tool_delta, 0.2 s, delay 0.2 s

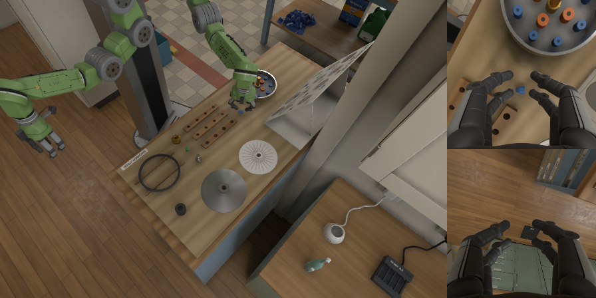R -590 833 466, -6 99 -13, 90 0 -43, 36, tips 18 -26 146, 18 26 147, -18 26 147, -18 -26 147. L 97 910 733, 5 97 23, 98 0 -19, 28, tips 18 22 146, 18 -22 146, -18 -22 147, -18 22 147. Base. Camera 1835, 2 87 49, 100 -2 0

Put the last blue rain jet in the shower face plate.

R500500500500500500499t500500500i500500500m500500500r500500500 L494508496512491444499t500500500i500500500m500500500r500500500 B500500500
